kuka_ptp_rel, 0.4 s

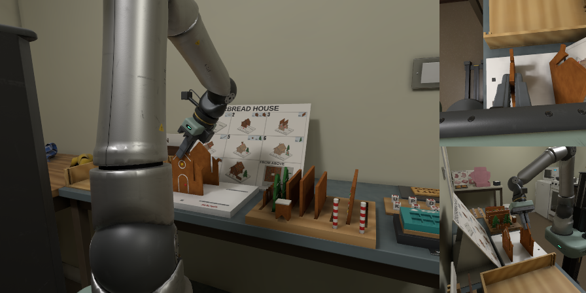R joints -32 8 -24 114 48 63 -107, 444 210 139, -1 62 -78, 100 1 0, 6. Torso joints 400. Base. Camera -213 -270 299, 87 47 -18, 47 -88 -4

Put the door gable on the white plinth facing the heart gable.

PTP_REL {A1 -0.06, A2 -0.02, A3 0.05, A4 0.15, A5 0.10, A6 -0.18, A7 -0.08}
GRIP(21.3)
